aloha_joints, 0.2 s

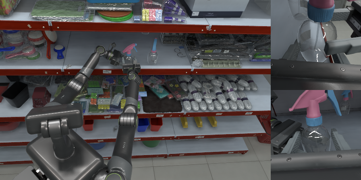R joints 87 -19 19 70 -18 121, 768 284 1274, 63 77 -2, 77 -63 0, 68. L joints 62 37 50 84 -77 124, 776 293 1228, 55 -75 -37, -80 -59 -1, 66. Torso joints 786. Camera -98 -420 2168, 55 40 -73, 64 -76 7
[1.082, 0.638, 0.865, 1.471, -1.341, 2.173, 0.60, 1.514, -0.329, 0.335, 1.228, -0.313, 2.108, 0.62, 0.786]

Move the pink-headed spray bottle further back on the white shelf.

[1.083, 0.637, 0.858, 1.469, -1.342, 2.170, 0.55, 1.517, -0.327, 0.329, 1.240, -0.314, 2.097, 0.60, 0.786]
